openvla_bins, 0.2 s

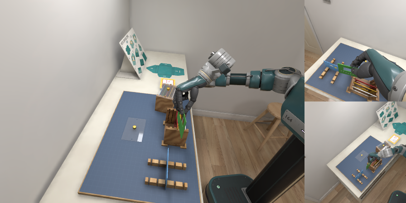R 117 34 625, -13 97 22, -99 -14 2, 0, tips 15 40 124, 25 52 126, 7 54 125, -10 42 56, -22 42 51. Base. Camera 642, 6 -79 -61

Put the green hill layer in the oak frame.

123 108 157 128 128 128 0 128 128 128 128 128 128 128 128 128 128 128 128 128 128 128 128 128 128
